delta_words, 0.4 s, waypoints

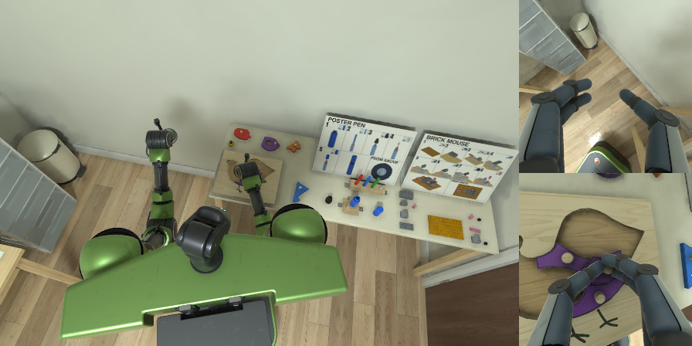R 29 1374 721, 42 84 36, 90 -34 -26, 1, tips 0 -9 145, 12 3 144, -12 14 146. L -405 1183 771, -55 77 33, 74 27 61, 39, tips 0 29 145, 12 -27 146, -12 -27 146. Base. Camera 2176, 4 88 47, 100 -4 0

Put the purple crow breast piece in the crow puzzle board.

R left 2 down 5 near 1 cw 1 close 1t500505498i500501500m500491496 L right 0 tipaway 0 open 1t500500500 B500500500
